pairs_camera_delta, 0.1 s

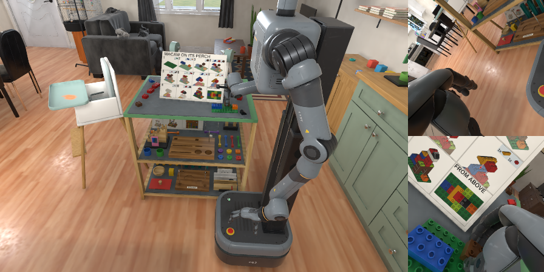R 143 -214 1460, -3 79 61, 1 -61 79, 25, tips 17 24 123, 25 66 125, 6 66 124, -14 43 57. L 189 423 1102, -22 86 46, 82 42 -39, 96, tips 17 13 122, 29 -106 123, 6 -107 125, -18 -107 121. Base. Camera 1520, 2 -81 -59

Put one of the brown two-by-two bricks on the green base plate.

R: position x=-5 y=+2 z=-2 grip=-15 thumb thumb_x=+4 thumb_y=+31 thumb_z=-11 index index_x=-1 index_y=-16 index_z=-5 middle middle_x=+0 middle_y=-14 middle_z=-5 ring ring_x=+0 ring_y=+0 ring_z=+0 | L: position x=+0 y=+0 z=+0 index index_x=+0 index_y=+0 index_z=+0 middle middle_x=+0 middle_y=+0 middle_z=+0 | base forward=+0 left=+0 turn_left=+0.0
